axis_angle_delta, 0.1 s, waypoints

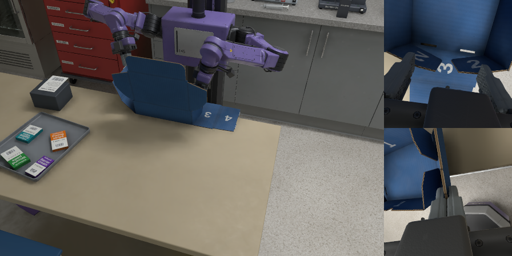R 480 -176 968, 42 38 -82, 3 -91 -40, 6. L 542 158 944, 0 -20 -98, -100 0 0, 93. Base. Camera 1616 462 1716, -73 -23 -64, -30 95 0

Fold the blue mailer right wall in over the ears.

right position: 0.1 3.0 1.2; rotation: -1.00 -0.03 -0.02 12.4; gripper: 0.0
left position: 0.1 0.1 -0.4; rotation: -0.08 0.64 0.76 0.4; gripper: 9.4
base: 0.0 0.0 0.0
